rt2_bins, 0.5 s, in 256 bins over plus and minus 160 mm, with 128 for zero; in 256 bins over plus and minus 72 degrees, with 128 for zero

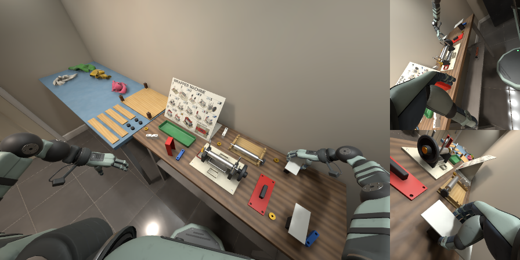R 537 -442 84, -7 5 -100, 56 83 0, 51, tips 13 7 105, 18 70 105, 3 71 105, -10 71 102. L 298 394 186, 0 0 -100, -42 91 0, 81, tips 13 9 104, 20 -88 105, 5 -89 105, -8 -34 55. Base. Camera 131 14 711, 65 12 -75, 18 -98 0

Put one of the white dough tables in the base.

0 129 138 160 128 128 124 143 127 128 127 127 127 127 128 126 128 128 127 128 128 128 128 128 128 128 0 128 128 128 128 128 128 128 128 128 128 128 128 128 128 128
